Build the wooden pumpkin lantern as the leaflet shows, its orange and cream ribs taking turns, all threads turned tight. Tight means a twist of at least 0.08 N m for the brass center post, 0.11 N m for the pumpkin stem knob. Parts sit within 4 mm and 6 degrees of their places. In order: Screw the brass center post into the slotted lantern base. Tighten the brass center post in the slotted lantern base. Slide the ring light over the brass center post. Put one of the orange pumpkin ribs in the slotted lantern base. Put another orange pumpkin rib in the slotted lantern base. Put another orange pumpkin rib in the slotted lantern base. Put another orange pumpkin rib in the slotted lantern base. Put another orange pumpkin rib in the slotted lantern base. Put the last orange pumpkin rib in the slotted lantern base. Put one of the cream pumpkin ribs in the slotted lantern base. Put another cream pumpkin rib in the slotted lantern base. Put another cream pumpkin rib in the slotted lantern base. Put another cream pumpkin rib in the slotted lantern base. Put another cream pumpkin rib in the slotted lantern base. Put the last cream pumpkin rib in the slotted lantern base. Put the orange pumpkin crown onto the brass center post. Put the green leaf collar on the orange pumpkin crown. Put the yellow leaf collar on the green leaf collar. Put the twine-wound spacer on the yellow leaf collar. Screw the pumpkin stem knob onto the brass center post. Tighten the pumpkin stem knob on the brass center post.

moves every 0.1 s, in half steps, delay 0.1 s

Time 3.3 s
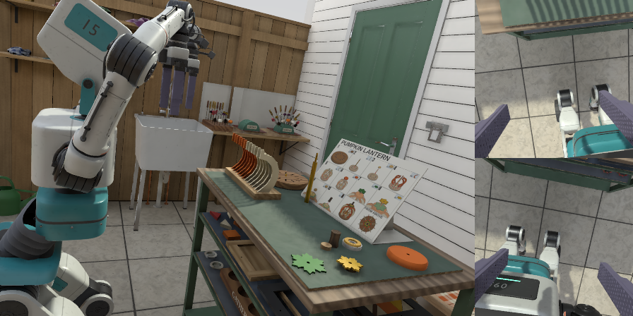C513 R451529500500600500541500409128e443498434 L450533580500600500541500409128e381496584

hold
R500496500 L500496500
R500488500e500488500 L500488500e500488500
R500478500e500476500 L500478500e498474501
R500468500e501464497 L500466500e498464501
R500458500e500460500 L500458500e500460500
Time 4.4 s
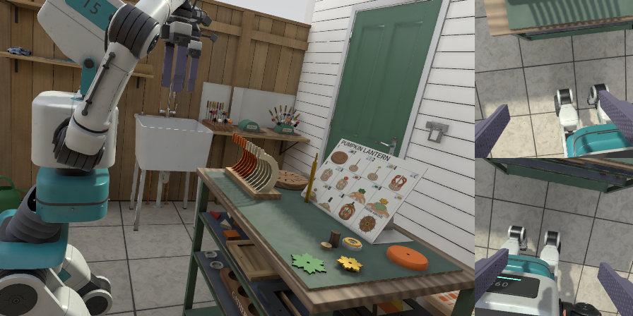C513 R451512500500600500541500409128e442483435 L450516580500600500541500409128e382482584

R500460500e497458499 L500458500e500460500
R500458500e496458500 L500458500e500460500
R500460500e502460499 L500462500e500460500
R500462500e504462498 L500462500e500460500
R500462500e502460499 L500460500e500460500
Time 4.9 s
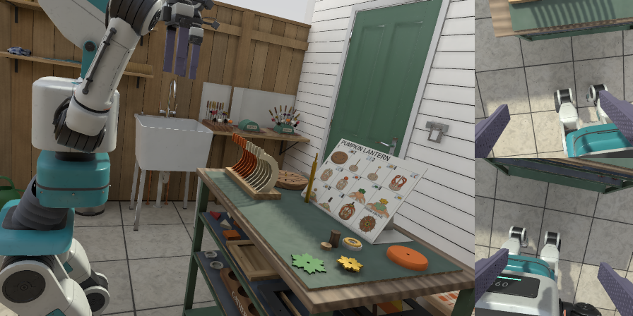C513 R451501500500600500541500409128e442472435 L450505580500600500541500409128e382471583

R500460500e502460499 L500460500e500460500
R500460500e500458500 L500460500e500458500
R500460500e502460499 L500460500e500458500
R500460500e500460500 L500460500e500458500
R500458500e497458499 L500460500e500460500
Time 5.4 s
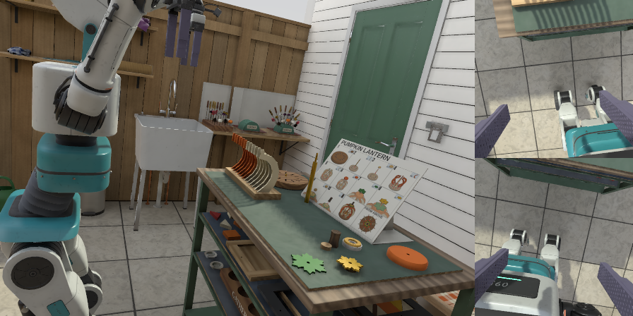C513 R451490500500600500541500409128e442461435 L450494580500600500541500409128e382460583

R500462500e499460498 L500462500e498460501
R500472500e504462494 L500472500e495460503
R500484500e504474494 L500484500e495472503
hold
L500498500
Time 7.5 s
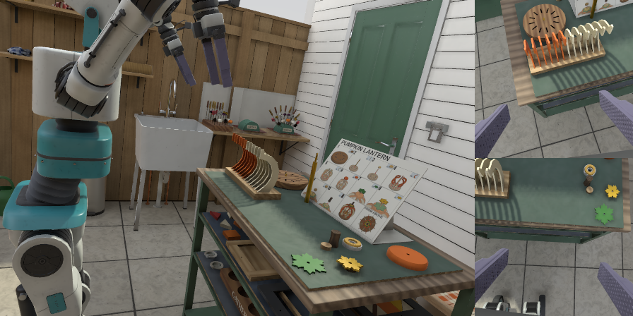C513 R489506490536593509529498404128e455467414 L453513601553584513524500403128e352478624

R557534484507506483500
R546526488504504487500
R524514494
R506504499501500497500
hold
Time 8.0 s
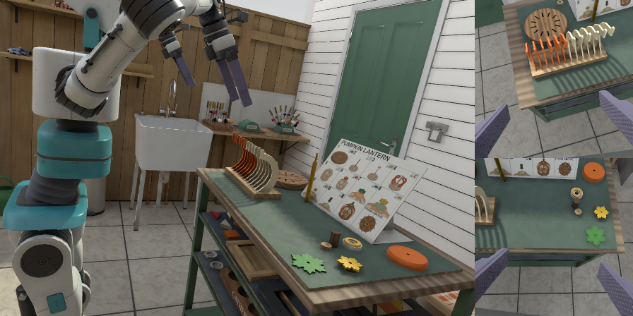C513 R503514487548587512524500403128e458475408 L453514601554583514524500403128e351479624

L500500500
hold
hold
B500500493
B500500478
R501500497 L502500499 B500500464
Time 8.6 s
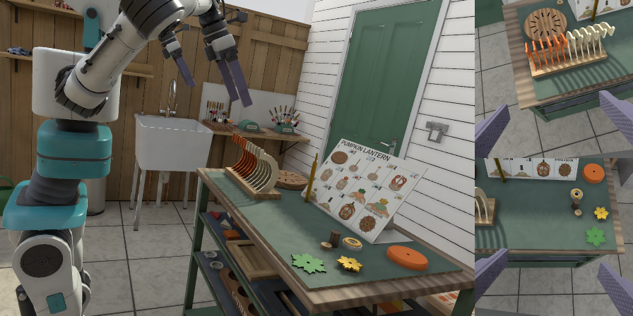C513 R503514486549587512524500403128e457475407 L453514601554583513524500403128e352479624

R500500496 L503500496 B500500460
B500500469
B501500485
R500500504 L497500504 B507500490
B518500481
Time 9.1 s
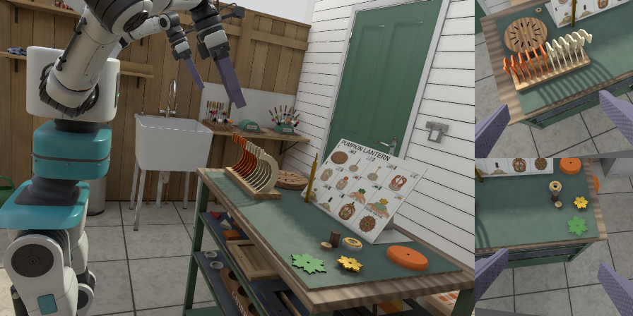C513 R501514471550586507513500401128e446475398 L464514591555583507513500401128e367478626

R504502500 B530499465
B541498451
L507502496 B549497441
R501502497 B555497433
R501500497 L504500498500502500500 B558496429
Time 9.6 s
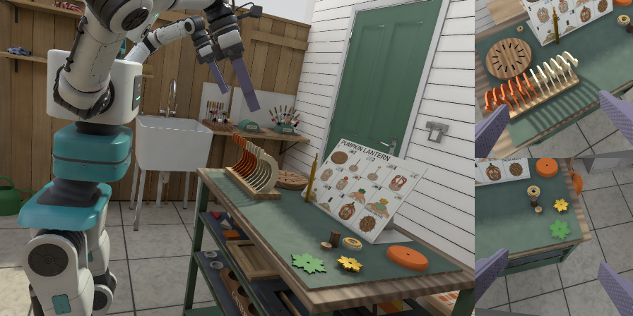C513 R512514458550586499498500400128e448475393 L494514581556583499498500400128e402479630

L502500499 B559496428
B557496430
B553497435
B547497442
B538498453
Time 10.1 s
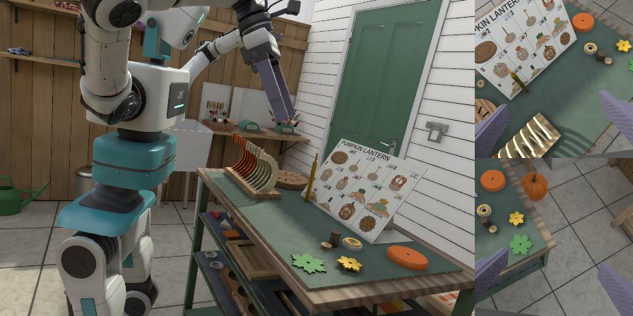C513 R528514428548587486472500404128e448475383 L543514552553583484471500404128e467479624

R498500501 B528499465
L495498503 B516500479
hold
R497498504 L496498504
hold
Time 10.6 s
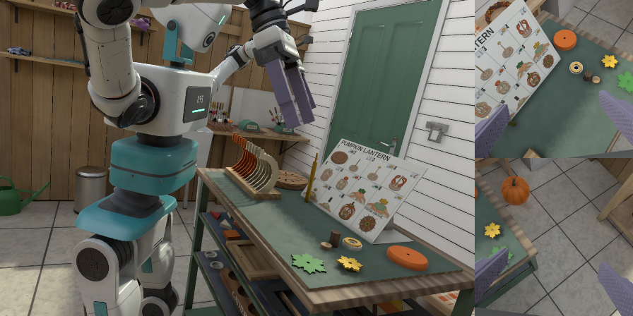C513 R532514414546587481461500408128e447475378 L561514536551583478460500408128e494479615

L500500500500498500500
hold
L500500500500500500500
hold
hold
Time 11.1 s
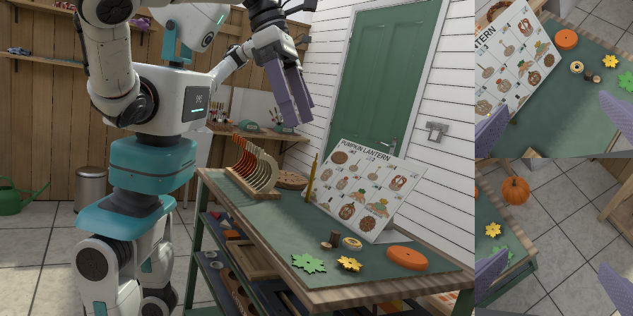C513 R531514415546587480461500408128e447475379 L560514537552583478461500408128e493479616

hold
L512520519505494509460e519510497
L526540538507486519460e537520493
L539556554508480525460e546532493
L545564562508476525500e542534494
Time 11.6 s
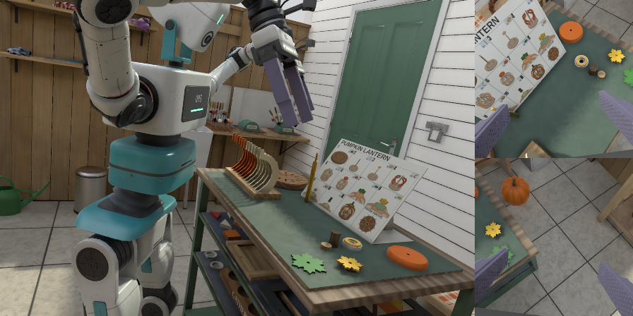C513 R531514415546586480461500408128e447475379 L562518541547587483465500406128e497481615

L549570569506474526460e533526494
L550572571506472526466e527518491
L552574572506472524500e527514486
L551574570504472525500e530514485
L548570568502474526500e535514480
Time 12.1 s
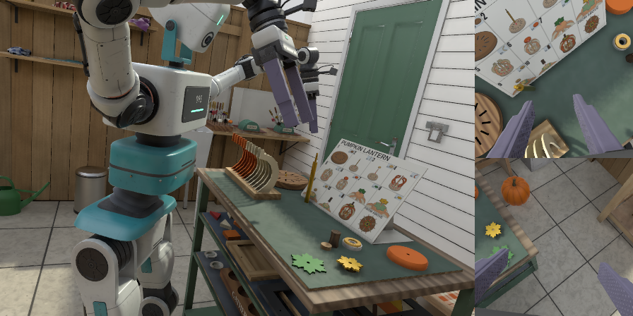C513 R531514415546586480461500408128e447475379 L576537559526597497489500401055e506488613

L544564561501476524500e537512472
L537554551500478522500
L529542539499484521500
L515524521500492513500
hold
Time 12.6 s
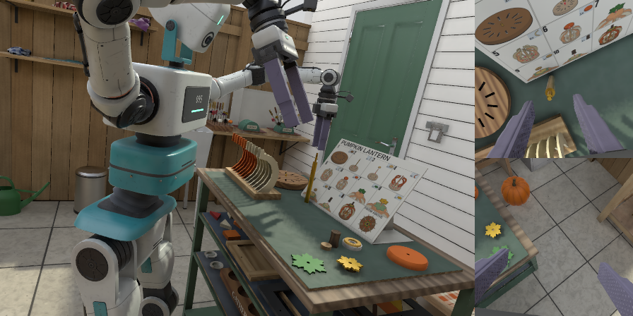C513 R531514415546587480461500408128e447475379 L586553575502600500511500401055e517492605

L500498500
hold
L500504500
L500526500
L498550501e503530514
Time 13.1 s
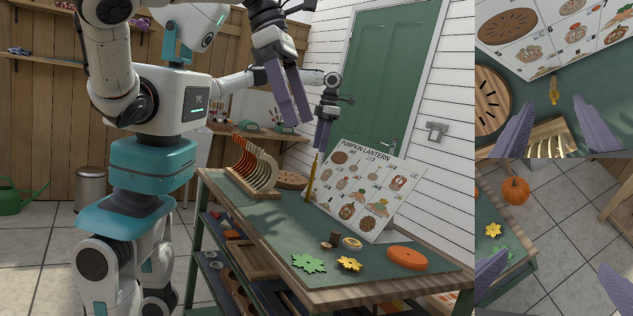C513 R531514415546587480461500408128e447475379 L587554576500600500512500401055e518492604

L499568503
L500574500
L502570499
L502560499
L500548500
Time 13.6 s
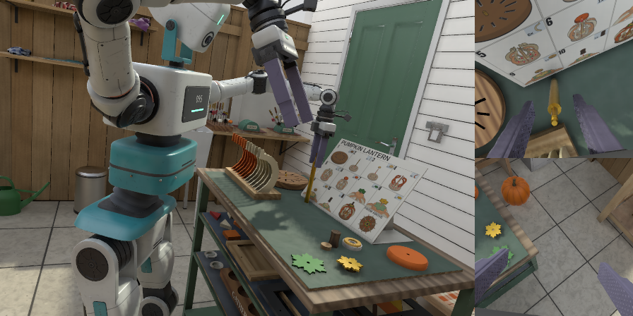C513 R531514415546587480461500408128e447475379 L587572576500600501512501401055e519500607

L500538500
L500524500
L500510500
L500504500
hold
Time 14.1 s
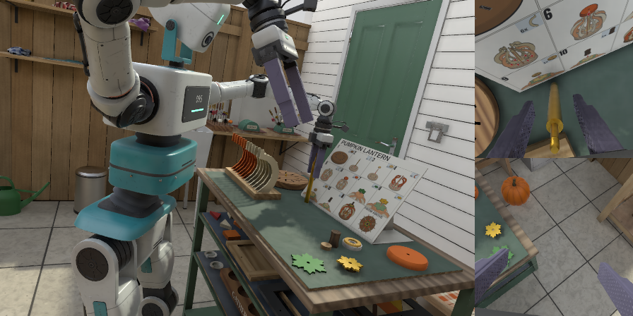C513 R531514415546587480461500408128e447475379 L587581576500600500512500401055e520504608

hold
hold
L500498500500500500460
L500498500500498500460
L500500500500498500460
hold
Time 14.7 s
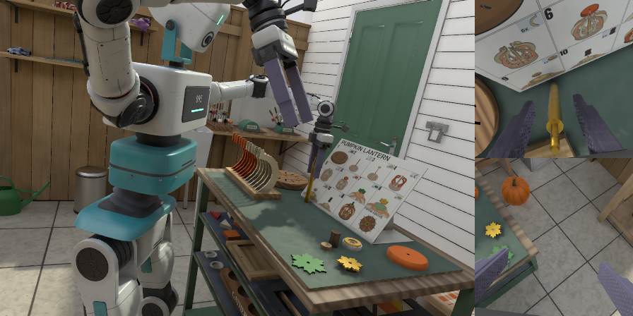C513 R531514415546587480461500408128e447475379 L587581576500600500513500401055e520504608

L500500500500502500460
L500500500500502500468
hold
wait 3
L500484500e497490499
L500468500e496482497
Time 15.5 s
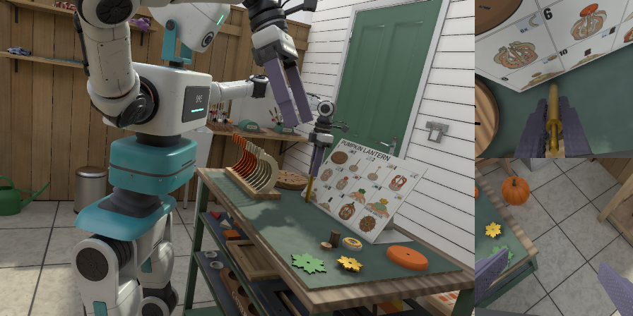C513 R531514415546587480461500408128e447475379 L587581576500600500512500401017e520504608

L500458500
L499456503500496500500
L496460518500476500500
L489468537500452500500
L486476552500432500500
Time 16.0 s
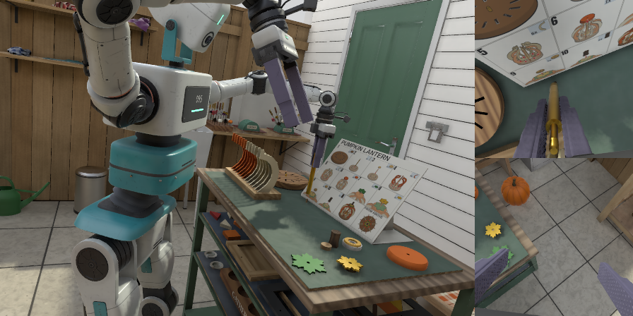C513 R531514415546587480461500408128e447475379 L587571577500600500519500402017e518500608

L484482562500418500500
L483484569500410500500
L483486576500404500500
L480490580500400500500
L481492582500398500500
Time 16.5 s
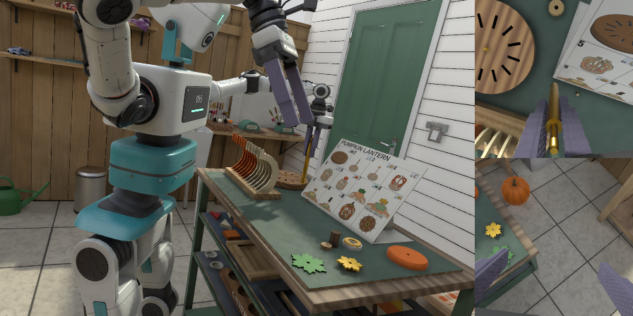C513 R531514415546587481461500408128e447475379 L582565595500600500583500444017e510502616

L481492582500398500500
L481494582500398500500e472508521
L480496580500400500500e473504518
L481498577500402500500
L483500572500406500500
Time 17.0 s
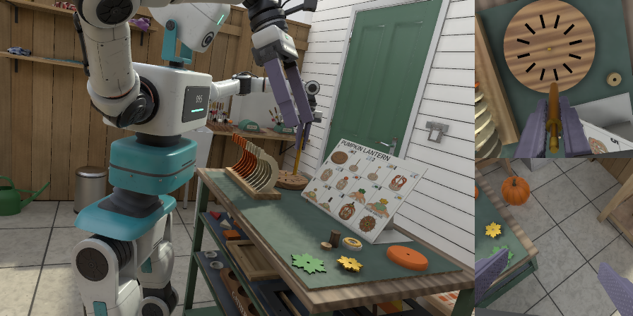C513 R531514415546587481461500408128e447475379 L577564617500600500593500536017e502505623

L483504564501414502500
L487508554503428501500
L490512543502442499500
L495516525500466500500
L497518508
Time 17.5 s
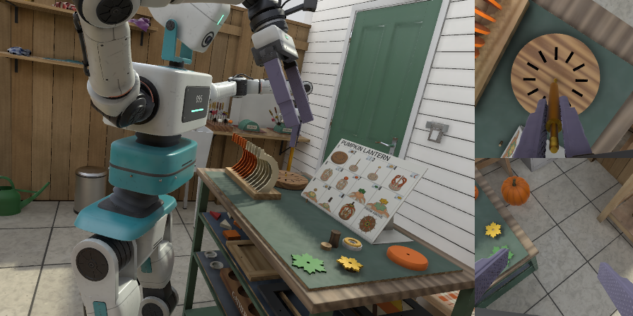C513 R531514415546587480461500408128e447475379 L572566634500600500543500590017e498508626

L500512500
hold
hold
hold
L499500498
L496502497
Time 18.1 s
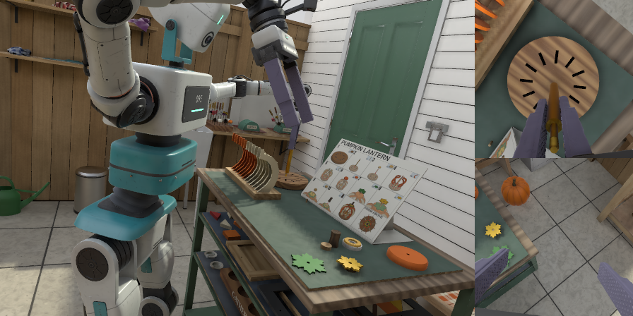C513 R531514415546587480461500408128e447475379 L572568635500600500539500592017e498509626

L497502499
L500504500
L500514500
L499520498
L500514500
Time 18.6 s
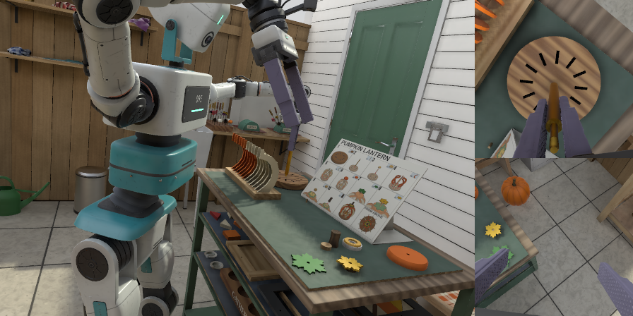C513 R531514415546587480461500408128e447475379 L572571635500600500539500592017e498510626

L500504500
hold
hold
L500502500500548500500
L500502500500596500500
